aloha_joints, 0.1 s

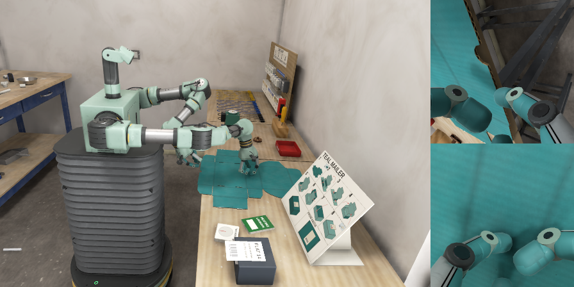R joints 90 1 -98 53 -128 93 45, 664 -14 16, 27 -8 -96, -91 30 -28, 11, tips 0 2 144, 17 10 109, -17 9 109. L joints 106 0 -121 134 -152 108 -59, 394 43 20, 57 17 -81, -77 -23 -59, 9, tips 0 0 147, 16 -9 108, -16 -9 108. Torso joints 256. Base. Camera 422 -1215 721, 4 91 -42, 100 -2 6
[1.854, -0.003, -2.113, 2.347, -2.654, 1.891, -1.037, 0.06, 0.000, 0.000, 0.147, 0.016, -0.009, 0.108, -0.016, -0.009, 0.108, 1.563, 0.015, -1.715, 0.920, -2.242, 1.616, 0.778, 0.08, 0.000, 0.002, 0.144, 0.017, 0.010, 0.109, -0.017, 0.009, 0.109, 0.256, 0.000, 0.000, 0.000]

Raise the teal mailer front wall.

[1.840, -0.003, -2.128, 2.334, -2.667, 1.882, -1.036, 0.07, 0.000, 0.000, 0.146, 0.016, -0.009, 0.108, -0.016, -0.010, 0.108, 1.530, 0.004, -1.719, 0.891, -2.234, 1.603, 0.771, 0.07, 0.000, 0.000, 0.146, 0.017, 0.010, 0.109, -0.016, 0.009, 0.109, 0.255, 0.000, 0.000, 0.000]
